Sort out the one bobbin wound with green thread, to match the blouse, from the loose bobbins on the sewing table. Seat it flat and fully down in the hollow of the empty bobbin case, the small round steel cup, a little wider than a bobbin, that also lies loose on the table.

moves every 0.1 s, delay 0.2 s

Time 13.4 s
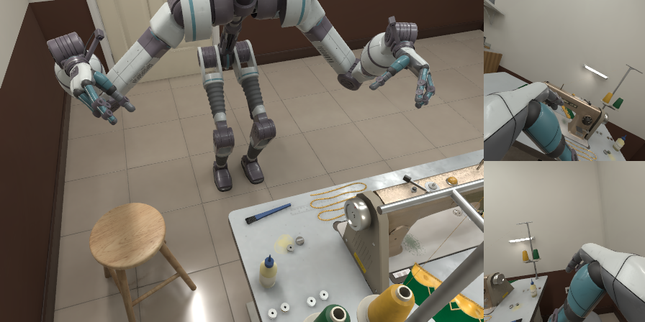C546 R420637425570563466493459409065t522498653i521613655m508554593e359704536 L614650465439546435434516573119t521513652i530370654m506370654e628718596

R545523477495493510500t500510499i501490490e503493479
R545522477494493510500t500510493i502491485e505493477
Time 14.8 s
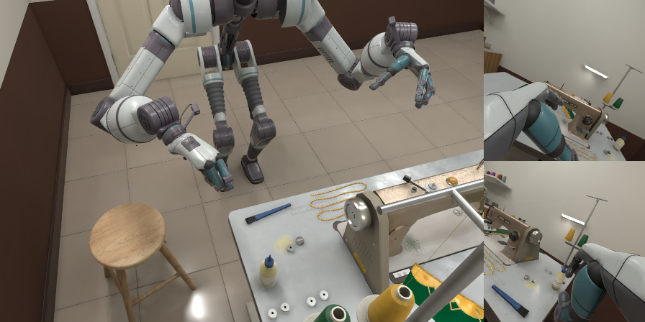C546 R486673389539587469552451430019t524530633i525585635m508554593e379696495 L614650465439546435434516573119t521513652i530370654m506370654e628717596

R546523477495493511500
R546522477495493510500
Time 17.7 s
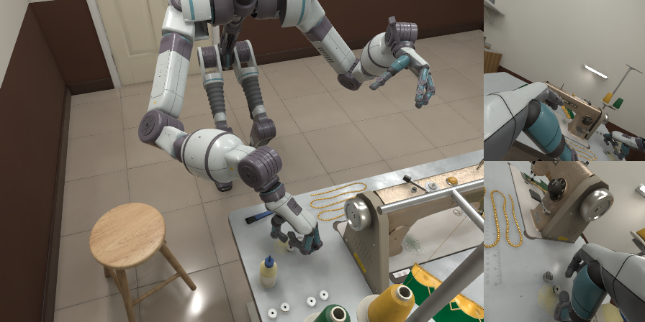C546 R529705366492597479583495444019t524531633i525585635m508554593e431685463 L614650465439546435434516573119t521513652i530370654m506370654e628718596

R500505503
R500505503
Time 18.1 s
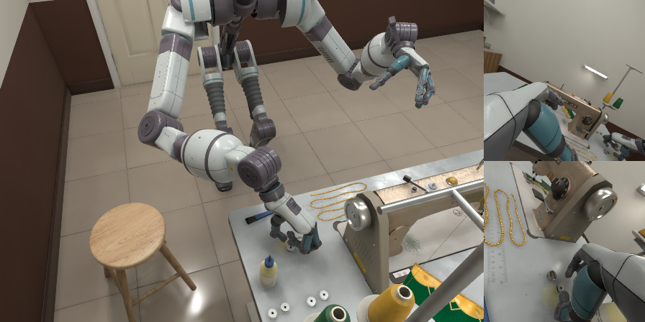C546 R529706367492597478583495444019t524531633i525585635m508554593e430687464 L614650465439546435434516573119t521513652i530370654m506370654e628718596

R500505501
R500504501
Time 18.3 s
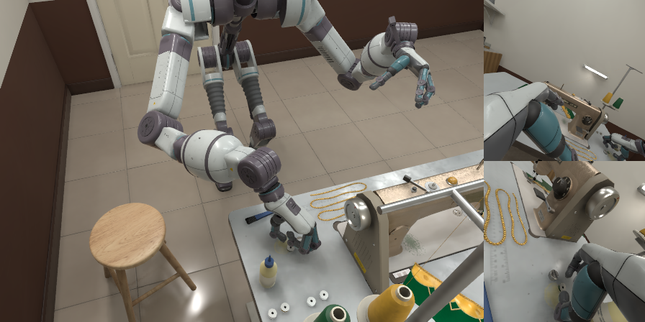C546 R529707368492597478583495444019t524531633i525585635m508554593e430687464 L614650465439546435434516573119t521513652i530370654m506370654e628718596

R500503500
R500503500
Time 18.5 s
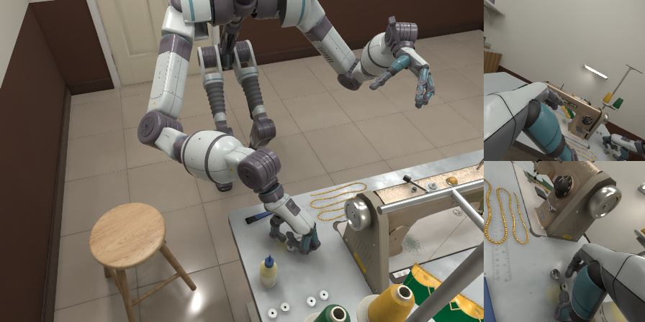C546 R529709368492597478583495444019t524531633i525585635m508554593e429688465 L614650465439546435434516573119t521513652i530370654m506370654e628718596

R500503500
R500504500
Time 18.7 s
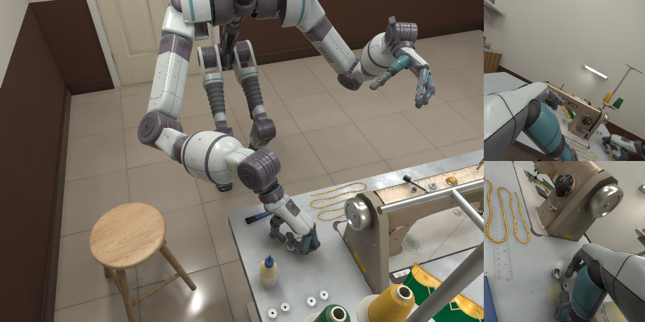C546 R529709369492597479583495444019t524531633i525585635m508554593e429688465 L614650465439546435434516573119t521513652i530370654m506370654e628718596

R500503500
R500503500
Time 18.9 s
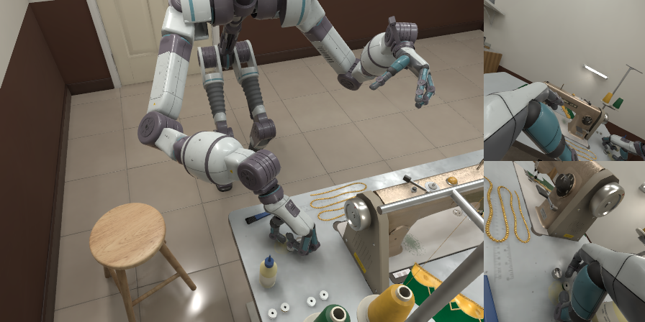C546 R529710369492597479583495444019t524531633i525585635m508554593e429689465 L614650465439546435434516573119t521513652i530370654m506370654e628718596

R500503500
R500504500
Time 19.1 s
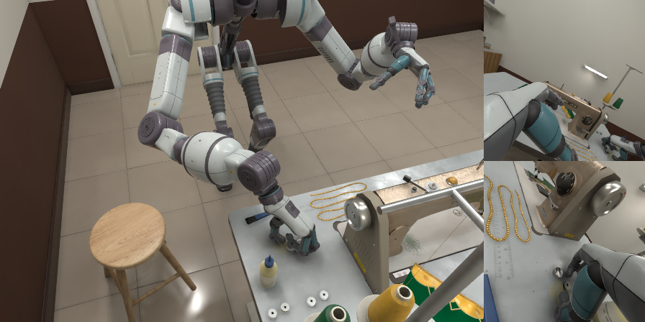C546 R529711369492597479583495444019t524531633i525585635m508554593e429689465 L614650465439546435434516573119t521513652i530370654m506370654e628718596

R500500500
hold
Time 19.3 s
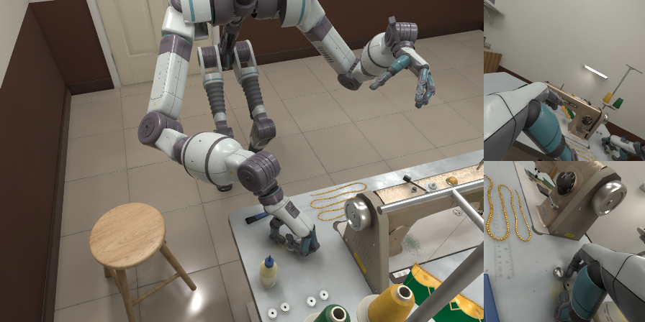C546 R529711369492597478583494444019t524531633i525585635m508554593e429689465 L614650465439546435434516573119t521513652i530370654m506370654e628718596

hold
hold
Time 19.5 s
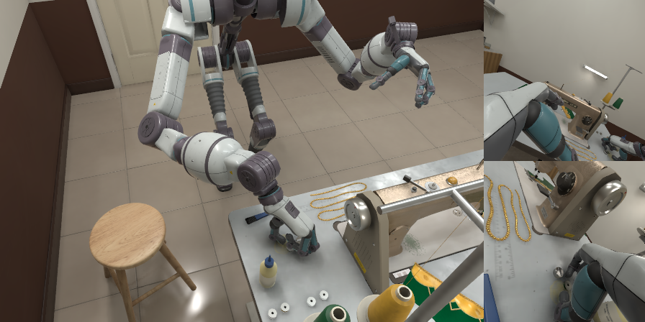C546 R529711369492597478583495444019t524531633i525585635m508554593e429689465 L614650466439546435434516573119t521513652i530370654m506370654e628718596

hold
hold
R500500499t500503500i500497500
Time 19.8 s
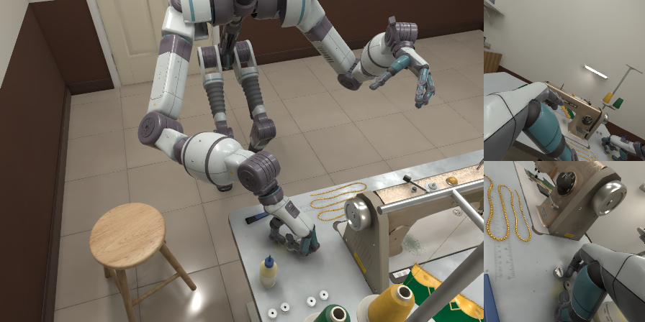C546 R529711369492597478583495444019t524531633i525585635m508554593e429689465 L614650465439546435434516573119t521513652i530370654m506370654e628718596

R501500496t500505500i500495500
R501501495i500495500
R500502497i500495500
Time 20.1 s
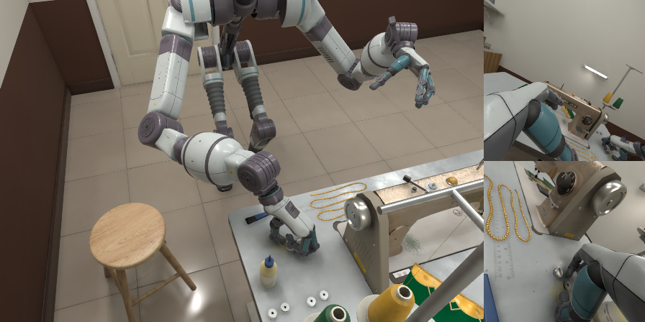C546 R529711368492597478583495444017t524532633i525584635m508554593e429689465 L614650465439546435434516573119t521513652i530370654m506370654e628718596

Rt500502500i500495500
Ri500495500
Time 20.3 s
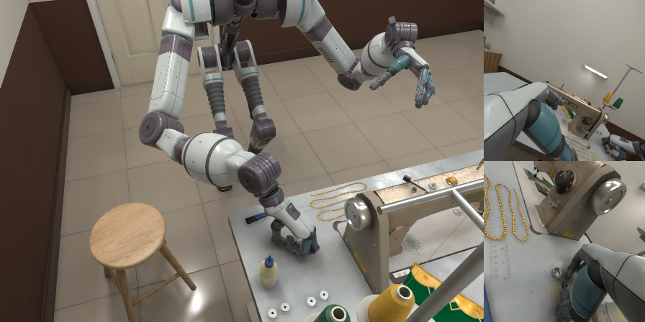C546 R529711367492597479583495444013t524535633i526581635m508554593e430689465 L614650465439546435434516573119t521513652i530370654m506370654e628718596

Rt500502500i500495500
R500503500t500503500i500495500
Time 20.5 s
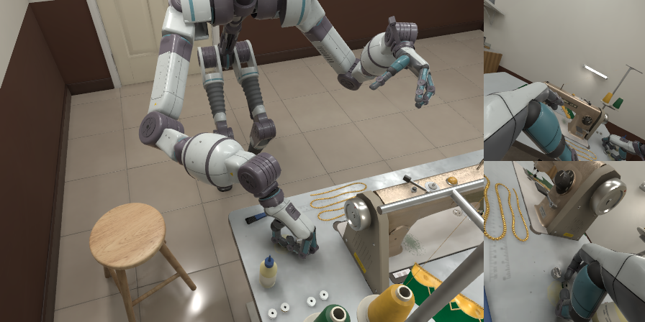C546 R529711367492597478583494444010t524536633i526578635m508554593e430689465 L614650465439546435434516573119t521513652i530370654m506370654e628718596

Rt500503500i500499500
Rt500501499i500499499m500500499
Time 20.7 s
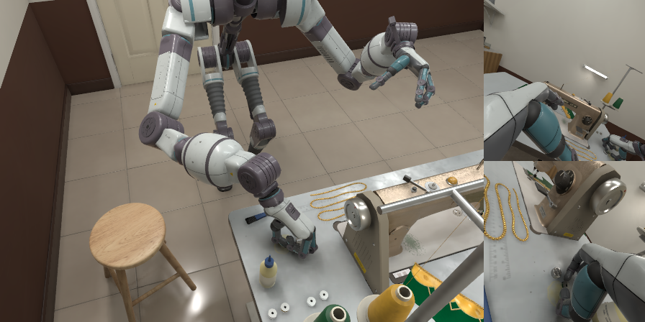C546 R529711367492597478583494444007t524537633i527575635m508554593e430689465 L614650465439546435434516573119t521513652i530370654m506370654e628718596

R500504500t501504498i501495498m500499496
Rt501507497i501492497
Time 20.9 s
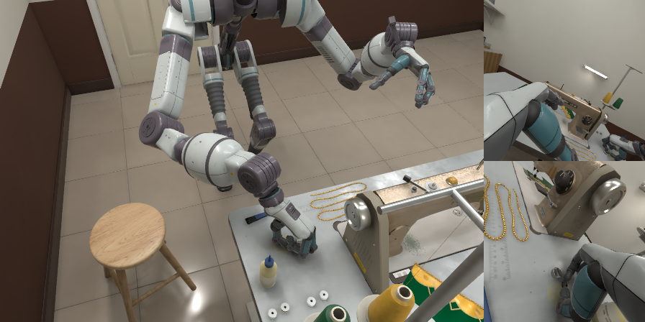C546 R529711367492597478583494444006t524538633i527574635m508554593e430689465 L614650466439546435434516573119t521513652i530370654m506370654e628718596

Rm500500496
Rt501509497i501492497m500500496
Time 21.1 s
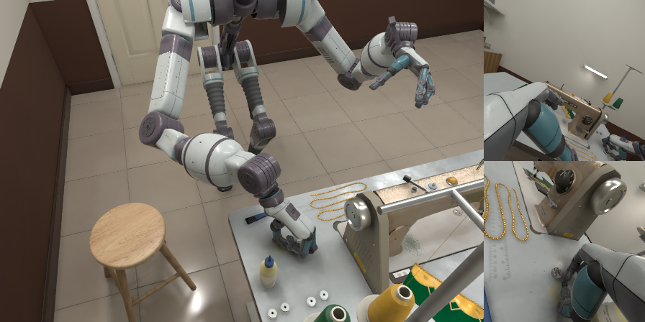C546 R529711367492597478583494444005t524538632i527574634m508554591e430689465 L614650465439546435434516573119t521513652i530370654m506370654e628718596

R499504500m500500496
Ri501491497m500500496
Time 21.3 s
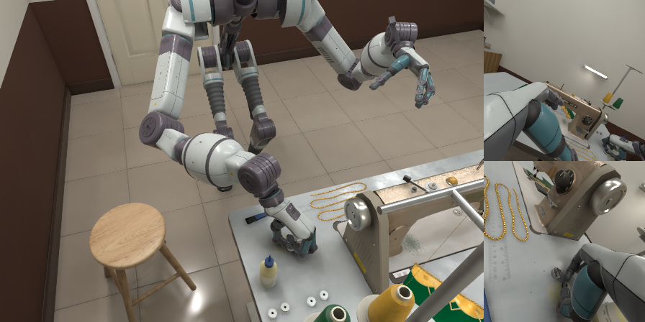C546 R529711367492597478583494444005t524538632i527573635m509554588e430689465 L614650465439546435434516573119t521513652i530370654m506370654e628718596

Rm500500496
hold
